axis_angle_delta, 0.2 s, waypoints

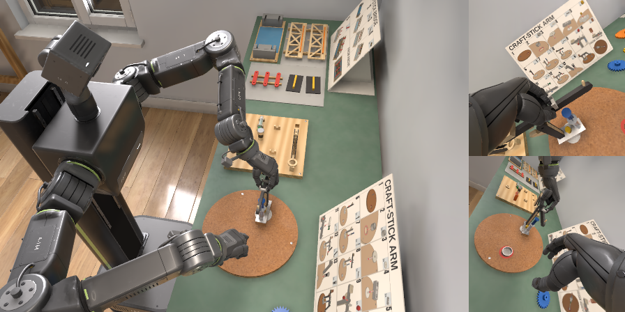R 478 -242 197, 0 0 -100, 56 83 0, 47, tips 13 10 104, 20 69 106, 5 69 105, -9 34 55, -18 33 50. L 530 -13 162, 1 -18 -98, -100 6 -2, 3, tips 13 -31 105, 20 -46 106, 5 -46 105, -9 -35 47, -18 -35 43. Base. Camera 604 -599 1014, -16 62 -77, 98 20 -5

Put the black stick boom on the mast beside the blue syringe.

right position: 0.0 0.1 0.0; rotation: 0.19 -0.05 0.98 0.2; gripper: 4.7; thumb: 0.0 0.0 0.0; index: 0.0 0.0 0.0; ring: 0.0 0.0 0.0; little: 0.0 0.0 0.0
left position: 0.0 0.0 -1.2; rotation: -0.40 0.54 -0.74 0.4; gripper: 0.0; thumb: 0.2 -2.0 -0.8; index: -0.2 0.9 -0.4; middle: 0.0 0.9 -0.4; ring: 0.0 0.0 0.0; little: 0.1 0.1 0.1
base: 0.0 -0.1 0.0
